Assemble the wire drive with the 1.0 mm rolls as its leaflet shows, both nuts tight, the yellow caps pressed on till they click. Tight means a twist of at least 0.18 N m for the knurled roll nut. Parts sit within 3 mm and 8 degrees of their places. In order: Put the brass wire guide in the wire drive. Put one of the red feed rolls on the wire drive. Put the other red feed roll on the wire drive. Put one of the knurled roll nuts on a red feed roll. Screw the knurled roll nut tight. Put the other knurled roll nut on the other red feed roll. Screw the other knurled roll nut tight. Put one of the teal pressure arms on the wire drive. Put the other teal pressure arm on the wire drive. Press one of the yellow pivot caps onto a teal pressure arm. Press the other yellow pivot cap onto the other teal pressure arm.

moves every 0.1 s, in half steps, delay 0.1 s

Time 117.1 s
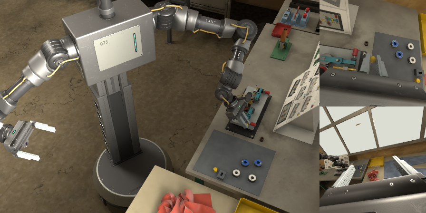C547 R391745437596507474474505404110e307778503 L593834531555578470453500412017e587748601

L558490626500478500500
L557490625500478497500
L557492625500478497500
L556494623500480497500
L554500621499480498500
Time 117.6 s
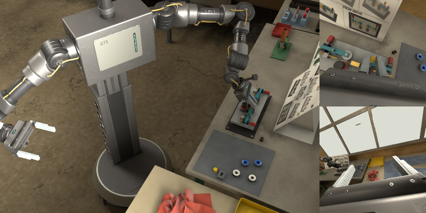C547 R391745437596507474474505404110e307778503 L606832559560577480468500405017e586744624

L551504614499482498500
L539514590499486498500
L528520561500490497500
L515514531
hold
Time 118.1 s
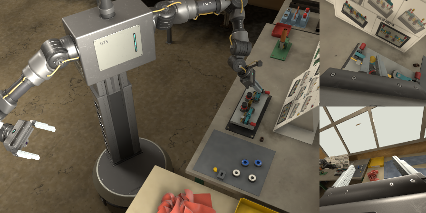C547 R391745437596507474474505404110e307778503 L617835585564576489482500402017e581739644

L500500500
hold
hold
L498508501
L500516503
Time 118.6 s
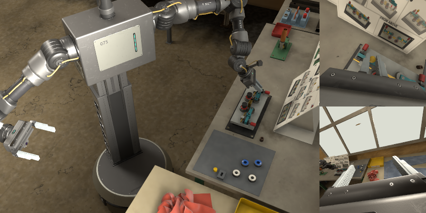C547 R391745437596507474474505404110e307778503 L617835585564576489482500402017e581739644

L501520502
L500516500
L500514500
L500512500
L500512500
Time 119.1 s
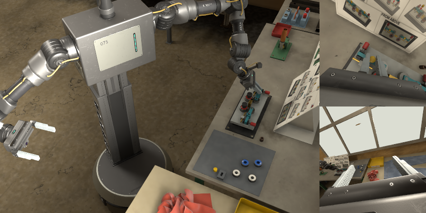C547 R391745437596507474474505404110e307778503 L617839586564576489482500402017e581741643

L500512500
L498512501498500501500
hold
L500504500
L498496501
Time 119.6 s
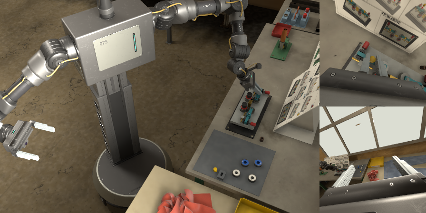C547 R391745437596507474474505404110e307778503 L617840586565575488483500402017e581741642

hold
hold
hold
L500494500500500500513
hold
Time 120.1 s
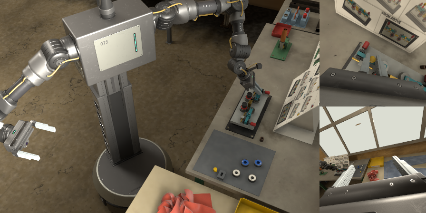C547 R391745437596507474474505404110e307778503 L617840586564576489482500402017e581741643

hold
hold
L497496500
L498476497
L493456488500502500500
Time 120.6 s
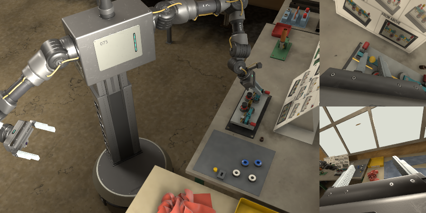C547 R391745437596507474474505404110e307778503 L617839586564576488483500402030e581741643

L471458454501508502500
L446476416501512502500e524512438
L430492388502516503500e533524399
L428498379502518503506e528528380
L426506379502518503500e525528365
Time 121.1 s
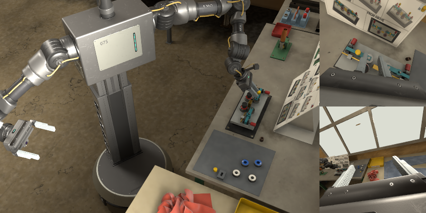C547 R391745437596507474474505404110e307778503 L607831569561577483474500404030e585743629

L425508381501518502500
L424508380501518502500
L424508380501520502500
L424508380500520500500
L423510382500518500500e476510359
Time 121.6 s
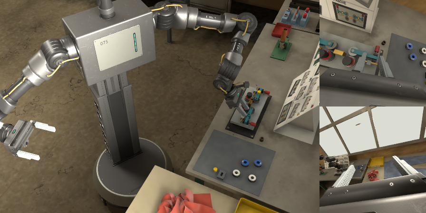C547 R391745437596507474474505404110e307778503 L588833538556578474458500409036e586750594

L423510382500518500500e463498356
L425508381500518500500e458502372
L425512381500518500500e454514390
L425516384500518500500e449518401
L426520386497518500500e445520411
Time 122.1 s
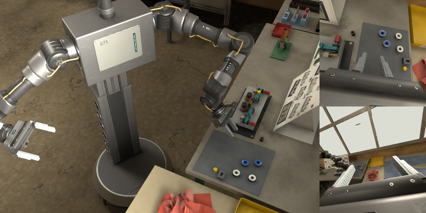C547 R391745437596507474474505404110e307778503 L571836511552578466446500416036e578751568

L427524387497518500500e443526423
L431532392497518500500e443534435
L438538402499518498500
L455546429499512498500
L474546457497508500500
